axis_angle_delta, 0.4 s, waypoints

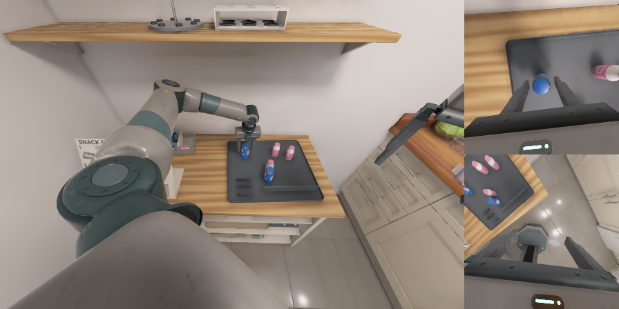R 515 -86 456, 0 0 -100, 0 -100 0, 128. L 624 462 77, 11 13 -99, 76 -65 0, 67. Base. Head 45 47. Camera 113 58 720, 48 48 -73, 71 -71 0

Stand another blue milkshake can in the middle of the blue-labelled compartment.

right position: 0.0 0.0 0.0
left position: 0.0 0.0 0.0; gripper: 1.6
base: 0.0 0.0 0.0
head: -0.2 0.0
